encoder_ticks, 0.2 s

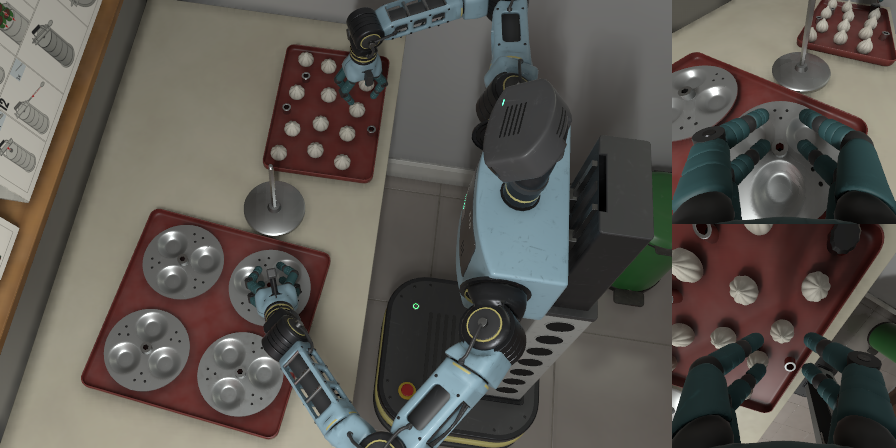R joints 103 94 -111 119 -95 84 -1, 364 -407 833, 0 0 -100, -90 -45 0, 39, tips 19 -28 131, 19 27 131, -19 27 131, -19 -28 131. L joints 63 60 -85 108 -74 28 -133, 489 78 821, 29 -77 -57, -94 -35 0, 29, tips 19 23 131, 19 -22 131, -19 -22 131, -19 23 131. Torso joints 608. Base. Camera 306 699 2390, 4 -44 -90, -99 -14 3
3221,3119,790,3407,971,3003,2040,39,19,-28,131,19,27,131,-19,27,131,-19,-28,131,2762,2726,1084,3282,1204,2368,540,29,19,23,131,19,-22,131,-19,-22,131,-19,23,131,608,0,0,2048

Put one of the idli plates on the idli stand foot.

3221,3120,790,3408,970,3003,2040,38,19,-28,131,19,28,131,-19,28,131,-19,-27,131,2749,2715,1086,3264,1213,2363,519,29,19,23,131,19,-23,131,-19,-23,131,-19,23,131,608,0,0,2048
